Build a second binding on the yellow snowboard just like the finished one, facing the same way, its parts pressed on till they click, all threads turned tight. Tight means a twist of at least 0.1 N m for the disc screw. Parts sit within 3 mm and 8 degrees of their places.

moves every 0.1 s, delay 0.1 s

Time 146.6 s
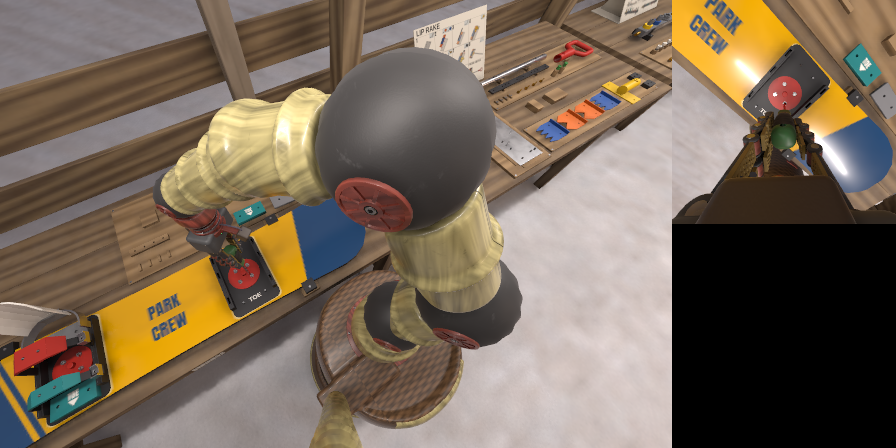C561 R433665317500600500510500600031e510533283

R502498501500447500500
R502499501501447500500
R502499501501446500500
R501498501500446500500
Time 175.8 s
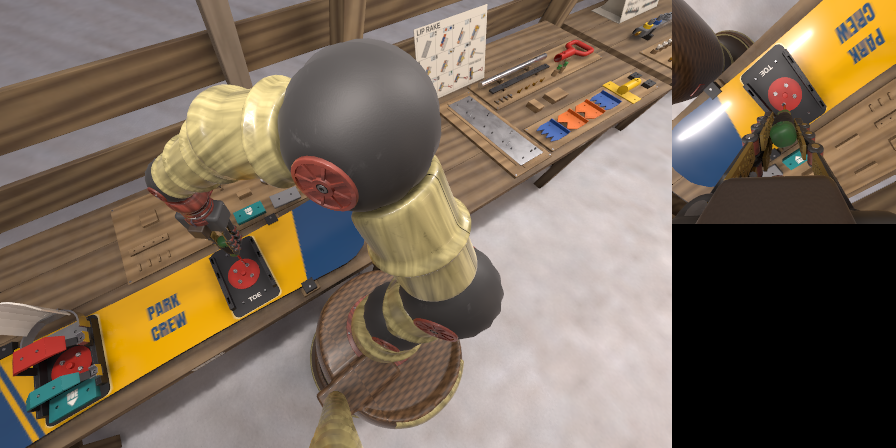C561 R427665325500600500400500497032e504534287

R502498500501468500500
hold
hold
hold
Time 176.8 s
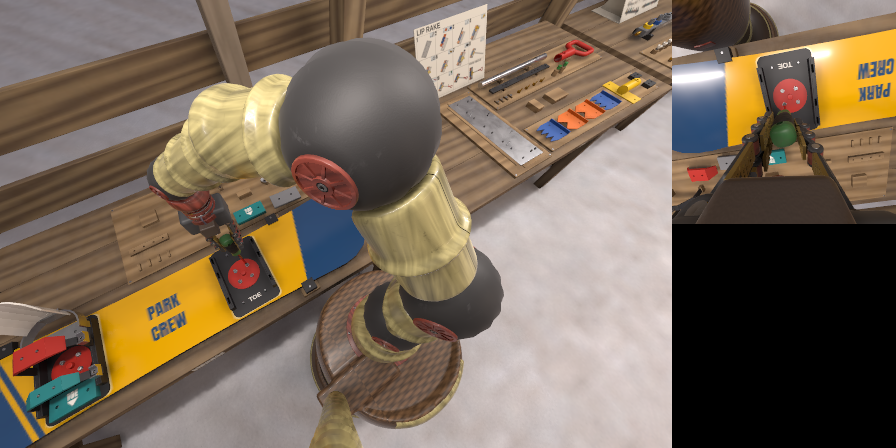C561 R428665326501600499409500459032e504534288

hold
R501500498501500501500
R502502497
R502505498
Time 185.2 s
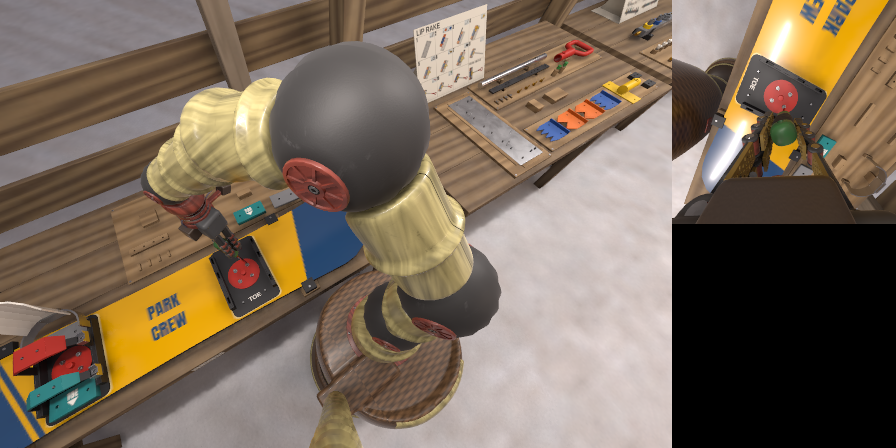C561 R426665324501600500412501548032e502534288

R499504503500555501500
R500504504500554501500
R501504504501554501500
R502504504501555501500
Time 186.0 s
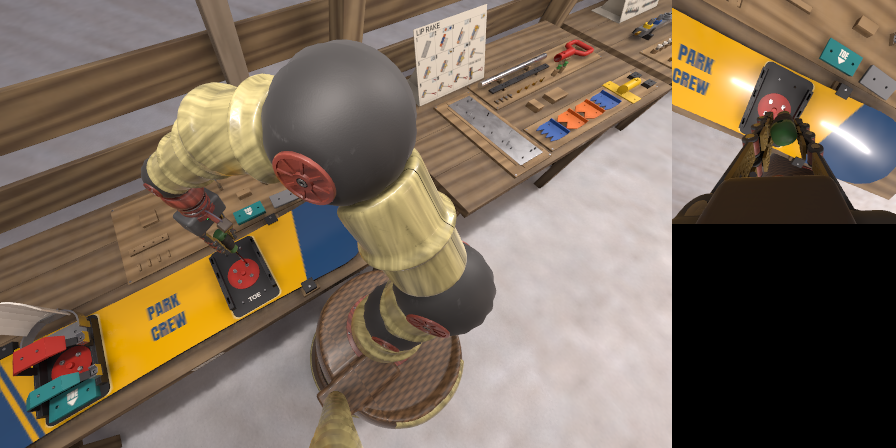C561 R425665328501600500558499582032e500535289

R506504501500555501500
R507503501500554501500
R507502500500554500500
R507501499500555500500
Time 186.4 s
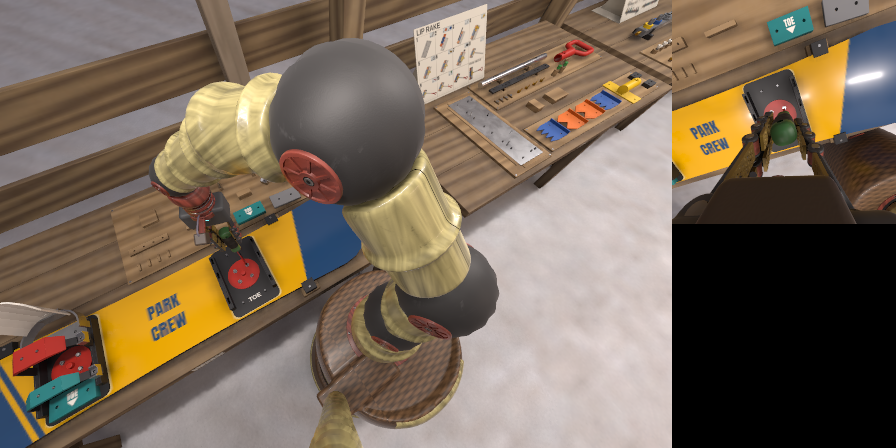C561 R427666328500600499597500525032e502535289

R506501498500555500500
R506501497500554501500
R505501497500554501500
R504501496500554501500
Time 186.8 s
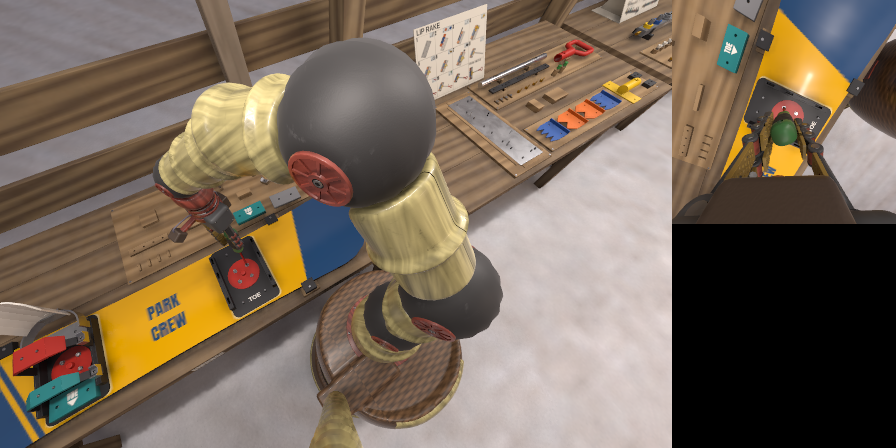C561 R429666328500600500580500440032e503534289

R503501496500551501500
R502501498500533501500
hold
R500501500
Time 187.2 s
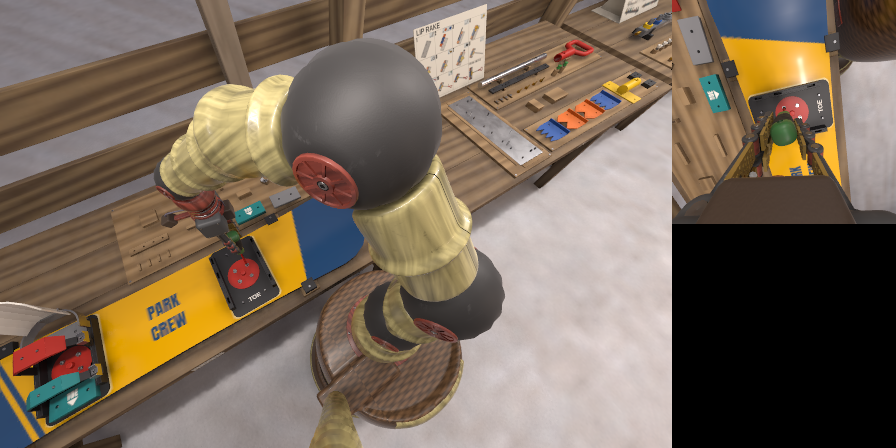C561 R430666327501600500534499406032e504534288

hold
hold
R502498500
R502494500500497502500
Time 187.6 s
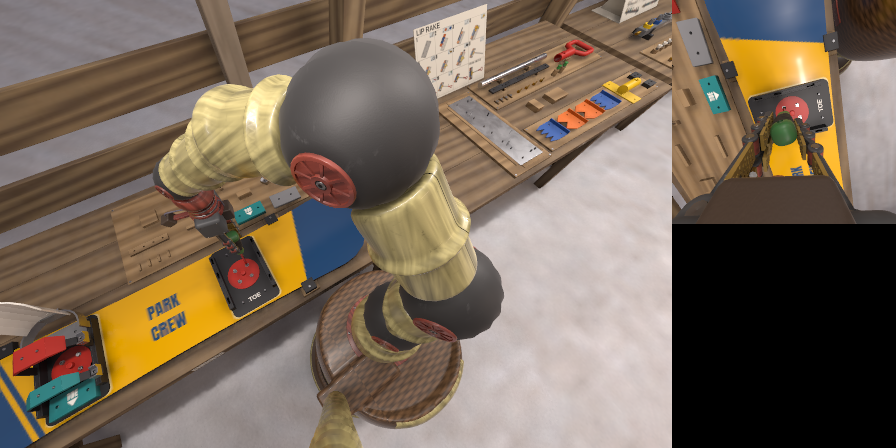C561 R430666327501600500534499406032e504534288

R501494502500479501500
R500495504500459501500
R499498504501449500500
R497498503501447500500
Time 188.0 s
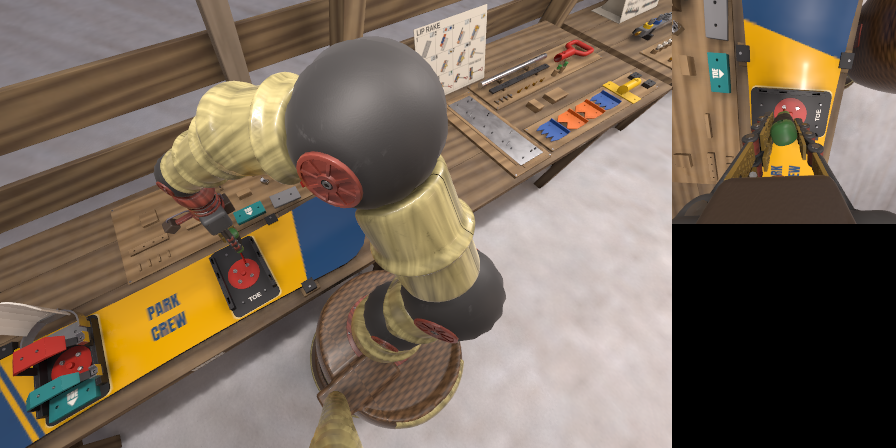C561 R430665328500600499569500427032e505534288

R497498502500446500500
R497498502500446500500
R497498501500447500500
R496498499500447500500
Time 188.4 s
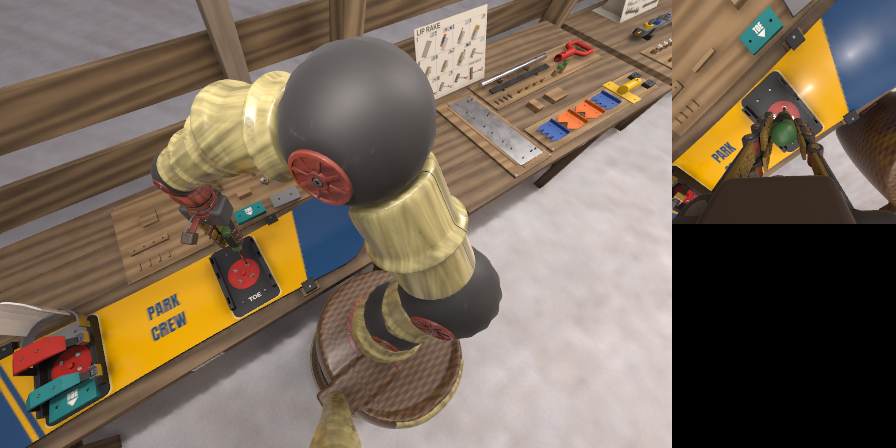C561 R428665329500600500599500489032e504534289

R496498498500447500500
R497498497501447500500
R498498497501447500500
R498498496500447500500
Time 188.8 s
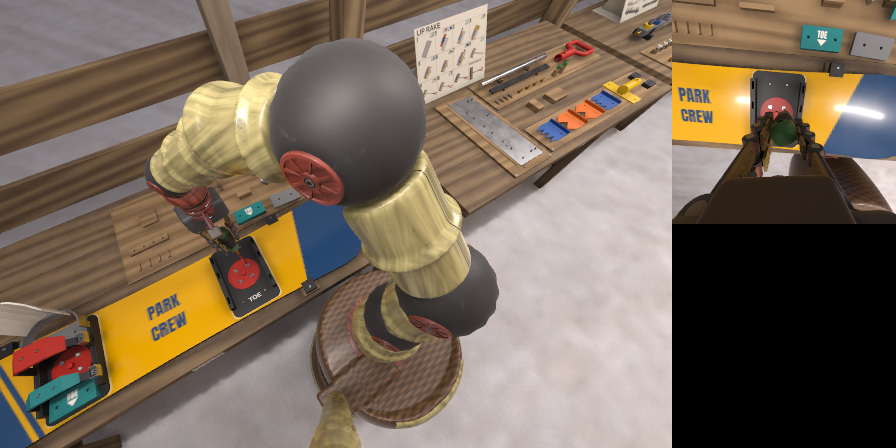C561 R426665328500600500578500563032e502535289

R499498495500446500500
R500499495500446500500
R501499494500447500500
R502498494500447500500
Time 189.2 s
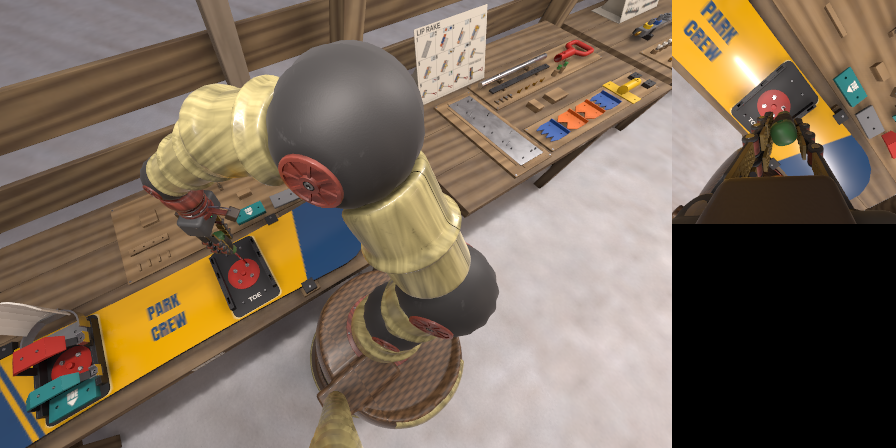C561 R425665326500600500509500600032e502535288

R503498495500447500500
R504498496500447500500
R505498496500447500500
R505498496501447500500
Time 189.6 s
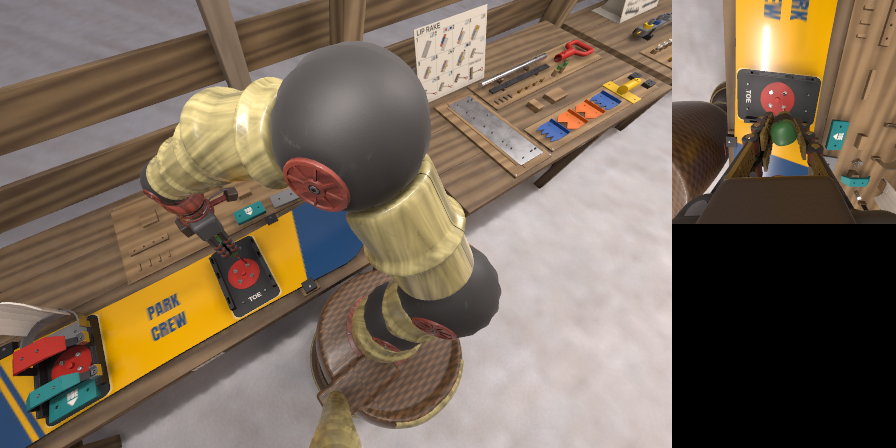C561 R426665324500600500428500569032e503534288

R506498497501446500500
R506498498500446500500
R507498500500447500500
R506499500500451500500
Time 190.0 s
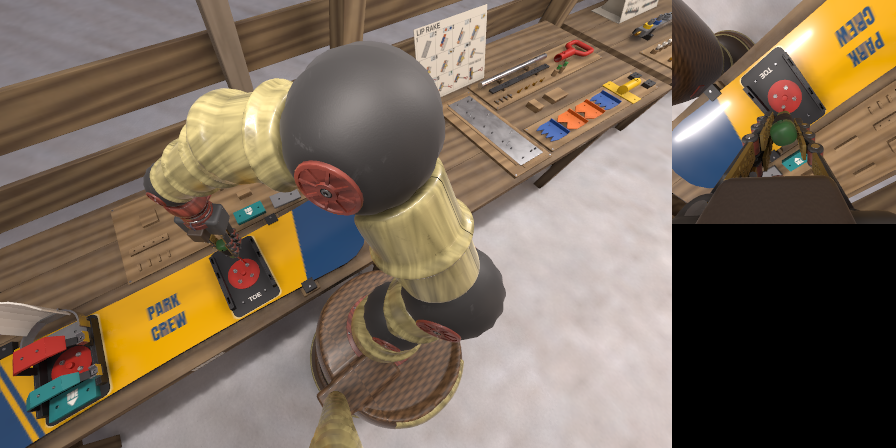C561 R427665323500600500400500497032e504534287

R504502500500469500500
R502505500500492500500
R500504500500520500500
R497504500500542500500
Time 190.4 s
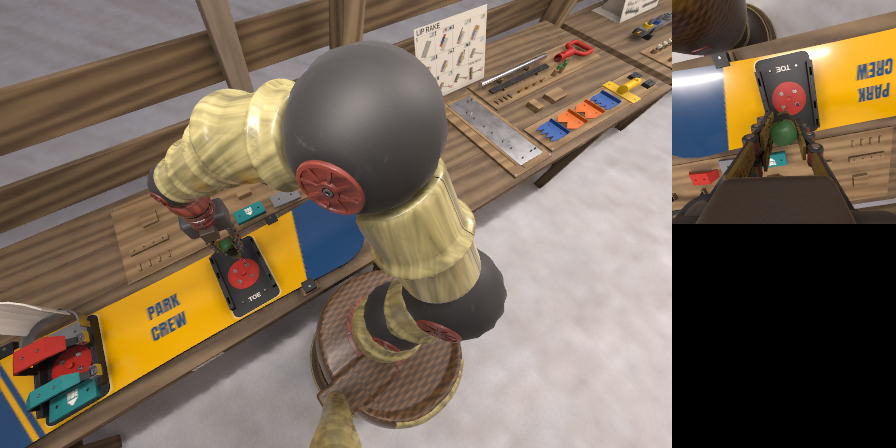C561 R428665323500600500408500462032e504534287

R496504500500552500500
R496504501500554500500
R497504502500555501500
R498504503501555501500
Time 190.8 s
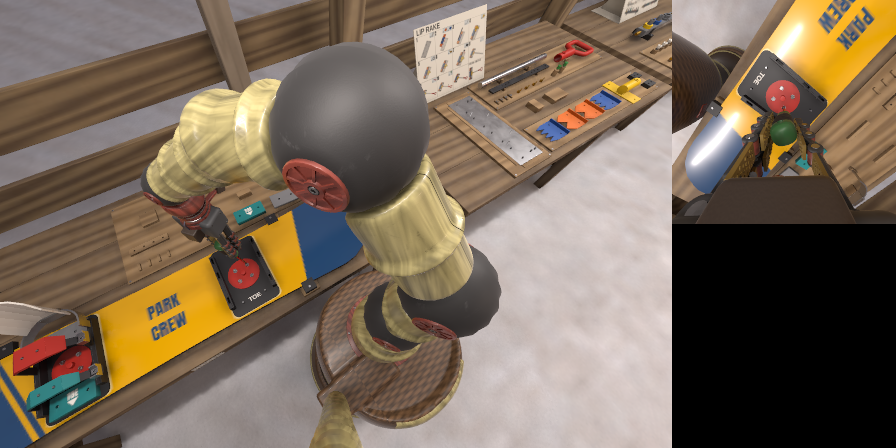C561 R426665324501600500408501538032e502534288

R499504504501554501500
R499502505502554501500
R500502506502555501500
R501502506502555501500
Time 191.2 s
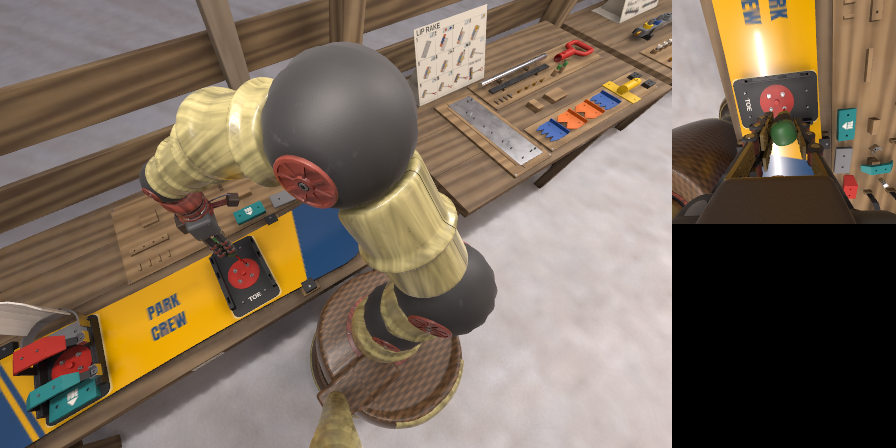C561 R424666325501600499463501593032e501535289

R503502506501554501500
R504502506501554500500
R504502505502555500500
R505502504502555500500
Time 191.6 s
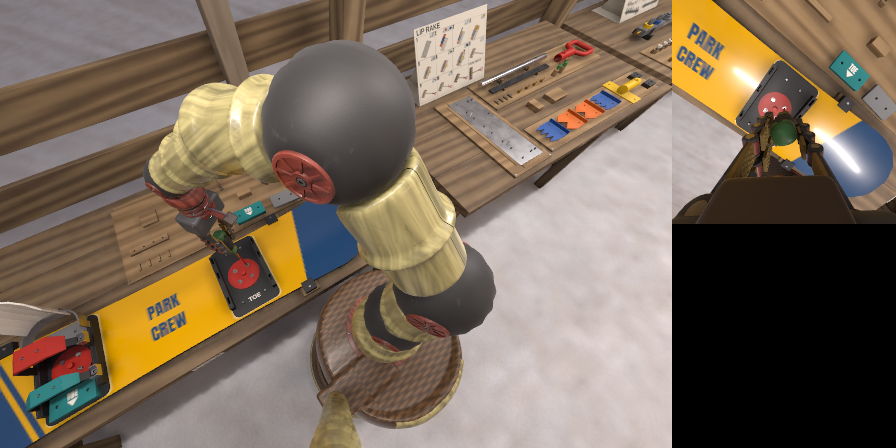C561 R425666327500600498541501591032e500535290

R506502503501554500500
R507502503501554500500
R507502502501555500500
R507502501501555500500
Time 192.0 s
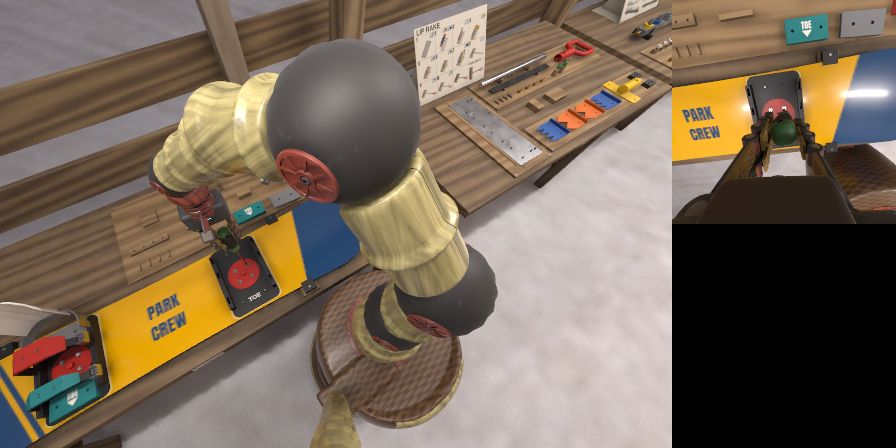C561 R426666329500600499594500535032e501535290

R507502499501554500500
R507502498501554500500
R507502497500555500500
R506502497500555501500
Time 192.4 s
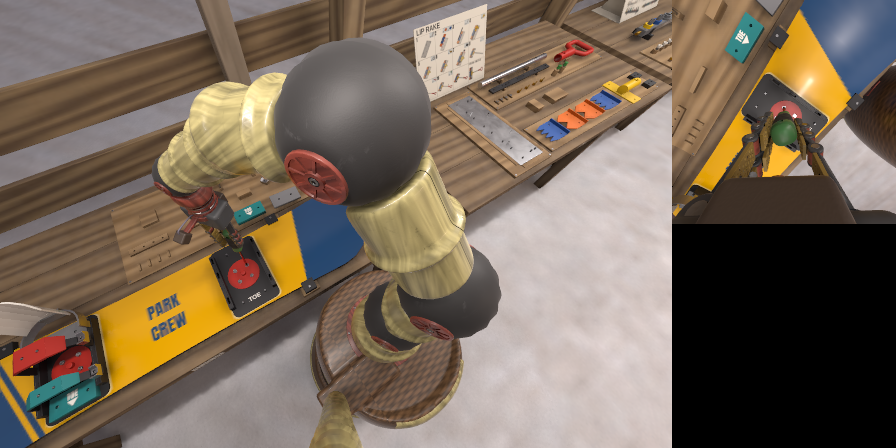C561 R428666328500600500591499457032e503535289

R505502496500555501500
R504502495500551500500
R502502497500532500500
R502502499500513501500
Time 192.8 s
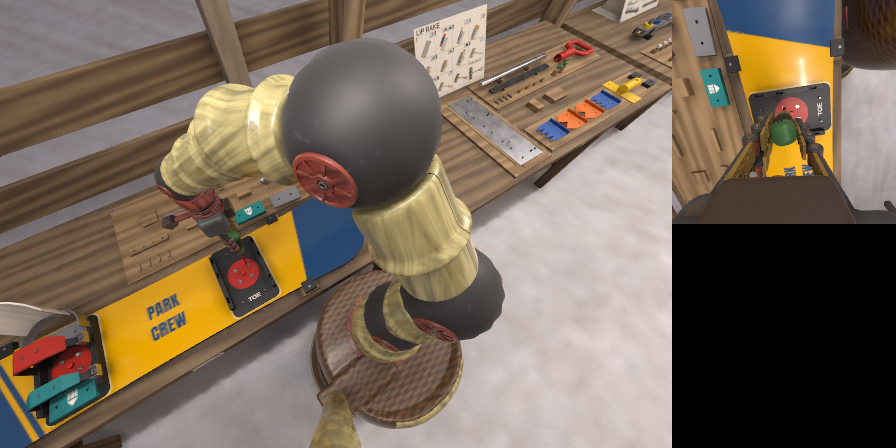C561 R430666327501600500538499408032e504534288

hold
hold
R502498499
R501495500501497501500
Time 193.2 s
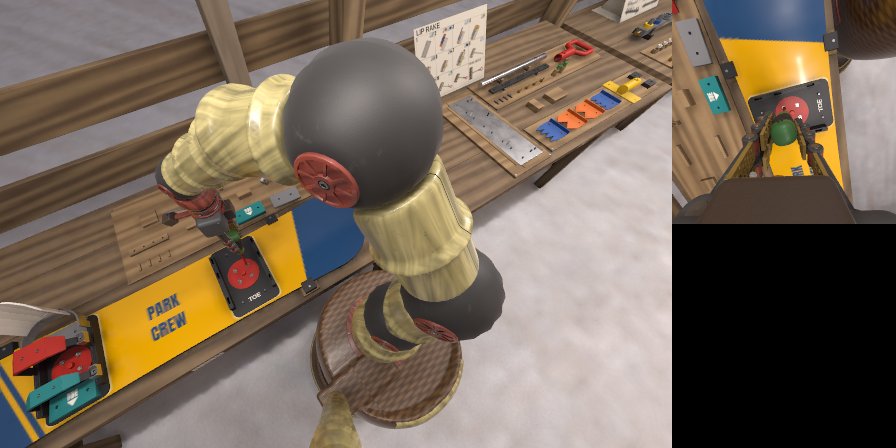C561 R430666327500600499534499406032e504534288

R500494502501478500500
R500495504500458500500
R499498504500449500500
R498499504500447500500
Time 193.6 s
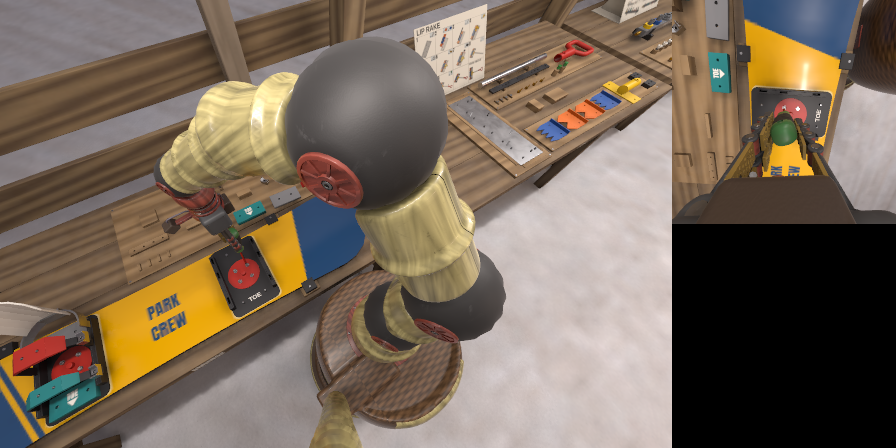C561 R430665328500600500569500428032e505534288

R497498502500447500500
R496498501500447500500
R496498500501447500500
R496498500501446500500
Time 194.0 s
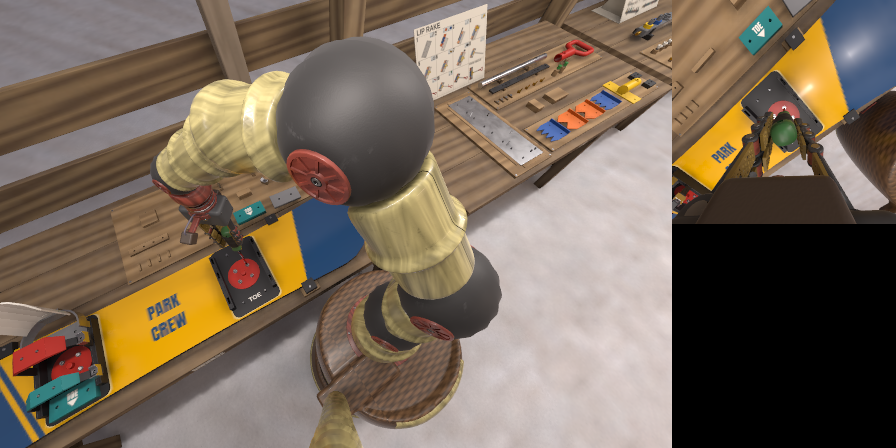C561 R428665329500600500600500498032e503534289

R497498498500446500500
R497498497500447500500
R497498497500447500500
R498498496500447500500
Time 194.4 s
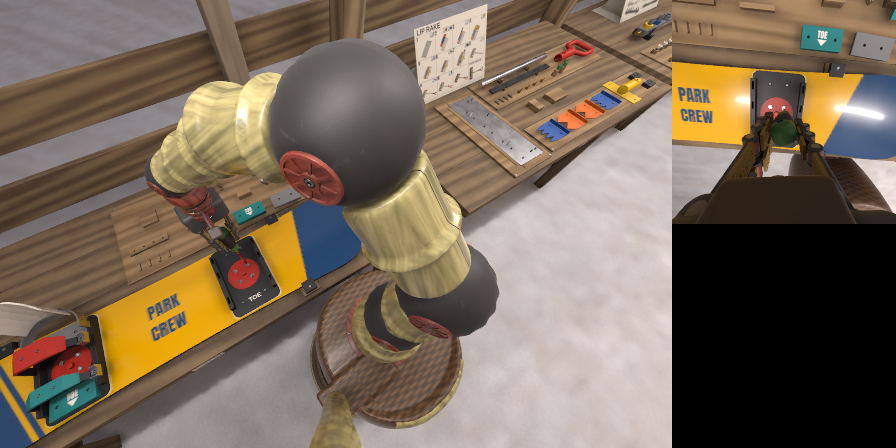C561 R426665328500600500578500563032e502535289

R499498495500447500500
R500498494500447500500
R501498494500447500500
R501499495500447500500
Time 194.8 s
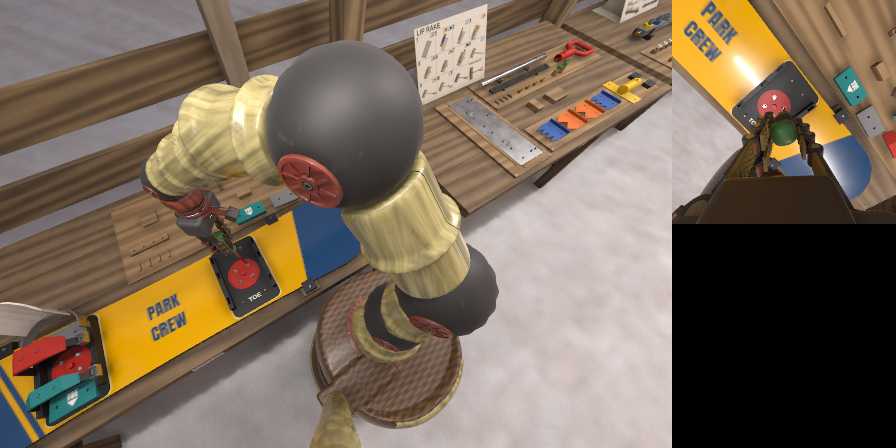C561 R425665326500600500509500600032e502535288

R503499495500446500500
R504498495500446500500
R505498495500447500500
R506498496501447500500
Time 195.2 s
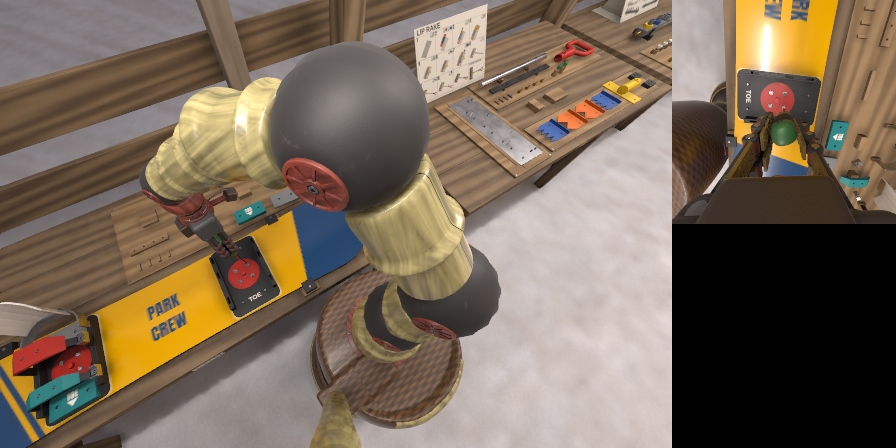C561 R425665324500600500428500569032e502534288

R506498497500447500500
R506498498500447500500
R507498500500447500500
R507499500500450500500
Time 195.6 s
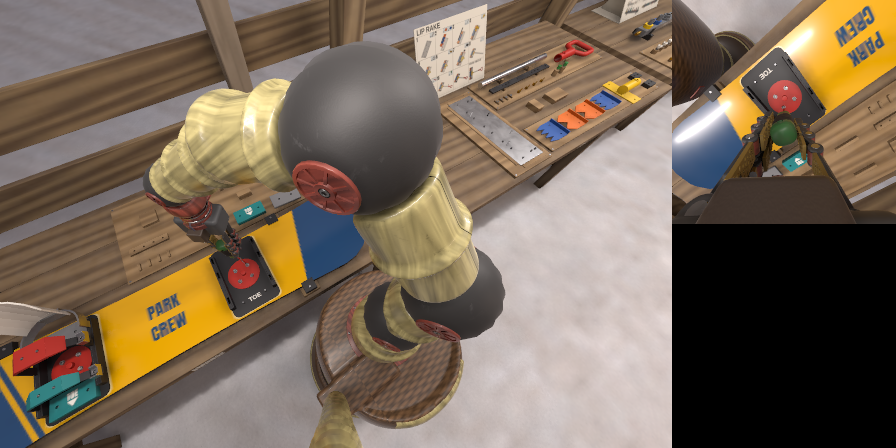C561 R427665323500600500400500497032e504534287

R505502500500468500500
R502505500500492500500
R499503500500521501500
R496502500501542501500
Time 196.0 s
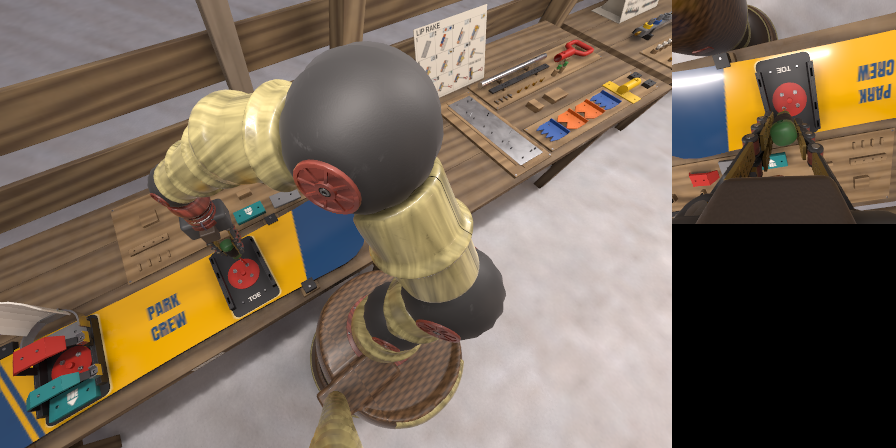C561 R428666323501600499406501465032e504534287

R495502500501552501500
R495502502501554501500
R496502503501554502500
R497502504501554502500
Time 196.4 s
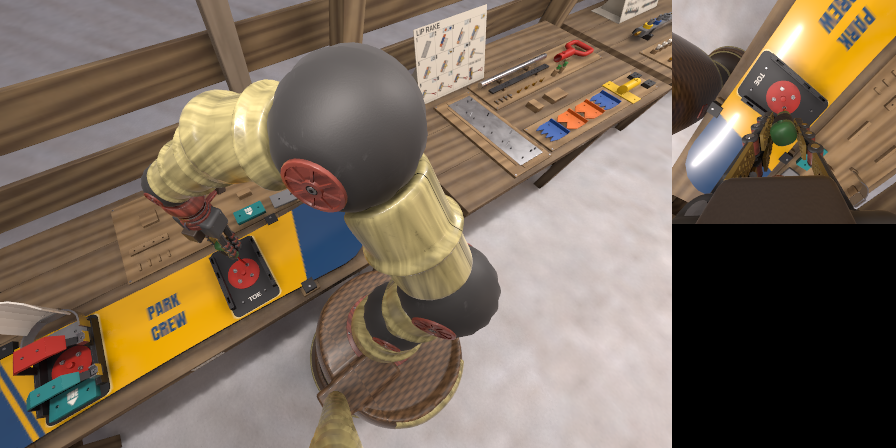C561 R426666323502600499408502539032e502535288

R498502505501555501500
R499502505502555501500
R500502505502554501500
R501502506502554501500
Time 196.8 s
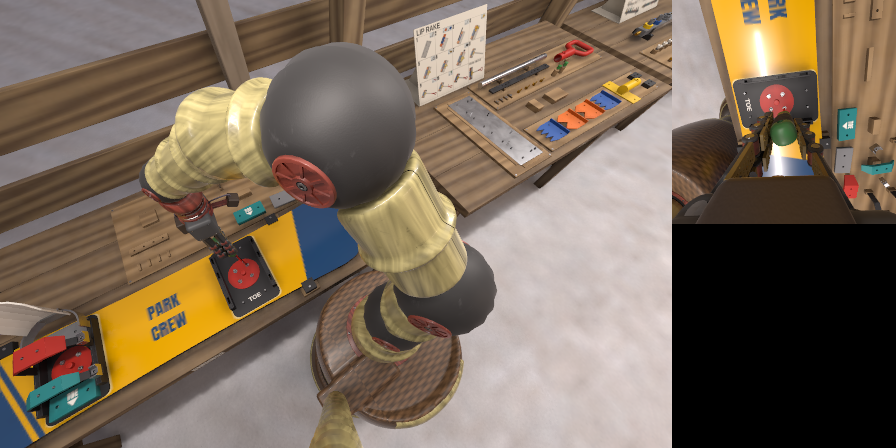C561 R424666325501600499463502593032e500535289

R502502506501554501500
R503502506501554501500
R504502505502555500500
R505502505502555500500
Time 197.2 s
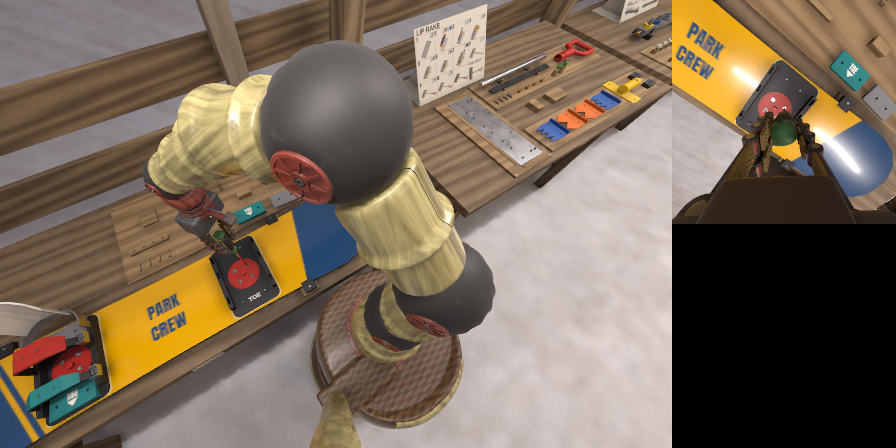C561 R425666327501600498541501591032e500535290

R506502504502554500500
R507502503501554500500
R508502502501555500500
R508502501501555500500
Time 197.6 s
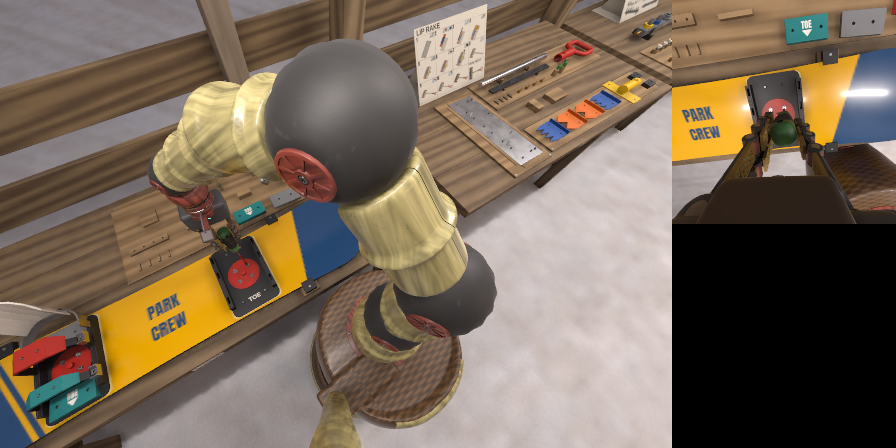C561 R426666329500600499594500535032e501535290

R508502500501554500500
R507502498501554500500
R507502497501554500500
R506502496501554500500
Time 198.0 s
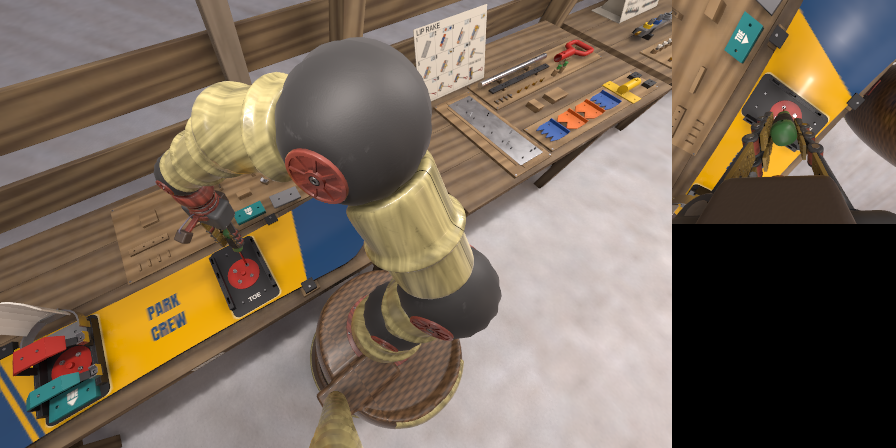C561 R429666329500600499590500457032e503535289

R505502496500555500500
R504502496500551500500
R503502497500532500500
R502502498501513500500
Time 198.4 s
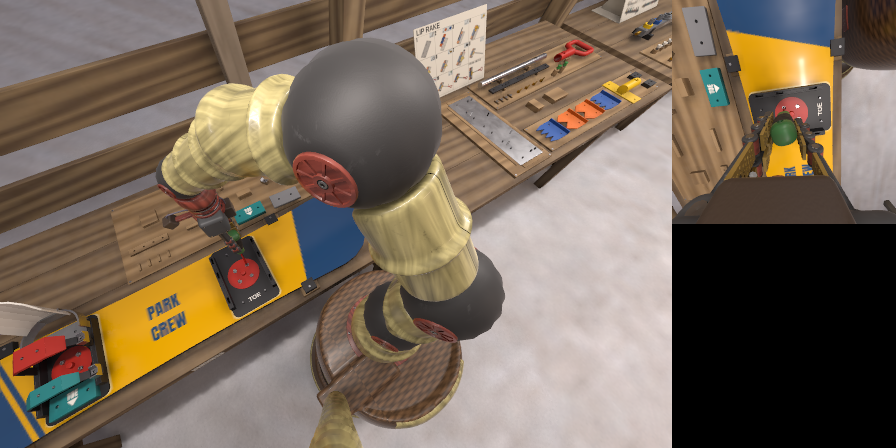C561 R430666327500600499538499408032e504534288

hold
R502502500
hold
R502499502
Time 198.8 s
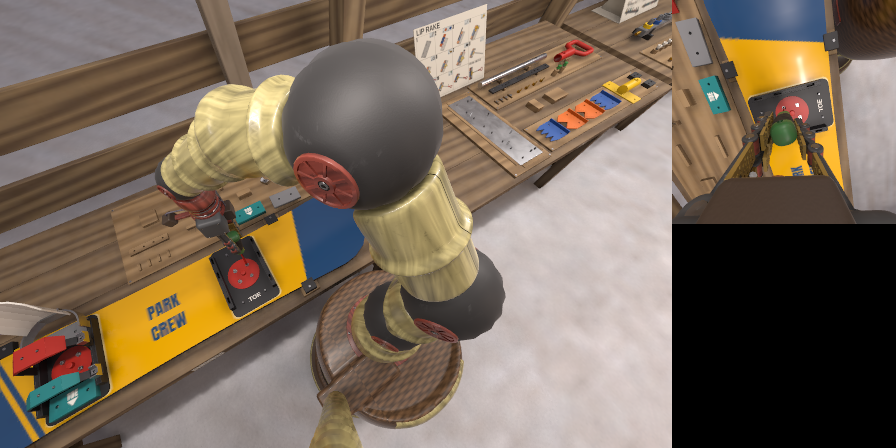C561 R430666327501600499534499406032e504534288

R502497503501497501500
R501497504501478501500
R499497505501458501500
R497498504501449500500
